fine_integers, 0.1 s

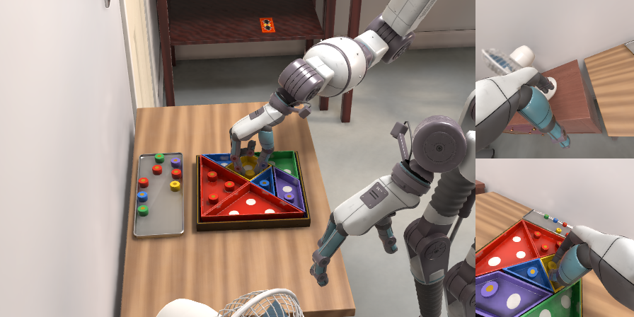R 544 -225 40, 12 16 -98, 93 -36 5, 7, tips 21 38 153, 24 77 155, 9 54 84. L 591 317 247, 0 0 -100, -100 0 0, 119, tips 21 13 152, 30 -130 154, 6 -130 154. Base. Camera 1117 1041 1132, -31 -73 -61, -91 40 -1
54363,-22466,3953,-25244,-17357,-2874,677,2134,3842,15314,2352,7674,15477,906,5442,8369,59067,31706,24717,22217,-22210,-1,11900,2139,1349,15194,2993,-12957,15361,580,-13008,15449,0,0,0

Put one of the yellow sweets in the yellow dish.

54352,-22481,3781,-25250,-17356,-2884,0,2216,4231,15178,2462,7246,15339,898,5433,8445,59040,31695,24732,22216,-22211,-1,11900,2134,1347,15195,2996,-12955,15362,580,-13005,15450,7,-6,1
